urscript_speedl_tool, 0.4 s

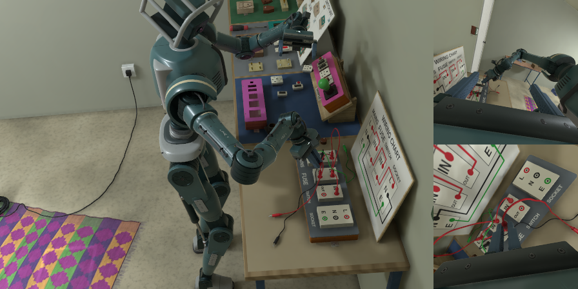R 233 1334 1306, 47 88 -11, -62 24 -74, 10. L 195 1090 1632, -13 7 -99, -98 -14 12, 110. Base. Camera 2320, -6 68 73, 100 9 0

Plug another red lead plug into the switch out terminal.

speedl(in_tool([0.024, 0.089, 0.141, -0.23, 0.72, -0.62]), a=5) # right
rq_move(255) # right
speedl(in_tool([0.000, 0.000, 0.000, 0.00, 0.00, 0.00]), a=5) # left
rq_move(0) # left
set_base([0.000, 0.000, 0.000])
